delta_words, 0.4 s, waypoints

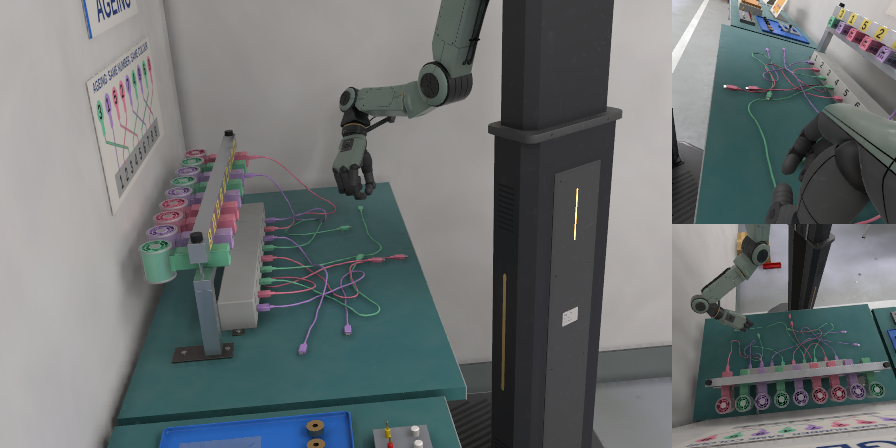R 31 656 1771, 23 96 -14, -48 -1 -88, 4, tips 22 40 129, 24 73 131, 8 52 90, -13 49 80. Base. Camera 713, -3 38 93, 100 7 0

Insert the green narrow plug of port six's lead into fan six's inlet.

R left 9 down 13 near 17 tipaway 1 ccw 26t500500500i500500500m500500500r500500500 B500500500
